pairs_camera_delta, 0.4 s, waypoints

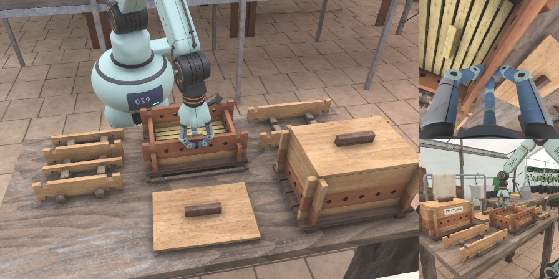R -40 8 1023, 2 74 67, 18 66 -73, 14, tips 0 -18 146, 11 8 144, -11 8 144. Base. Camera 775, -1 -77 -64

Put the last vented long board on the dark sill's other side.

position x=+0 y=-11 z=-9 grip=+3 thumb thumb_x=+0 thumb_y=-2 thumb_z=+0 index index_x=+2 index_y=+1 index_z=+0 middle middle_x=-2 middle_y=+1 middle_z=+0
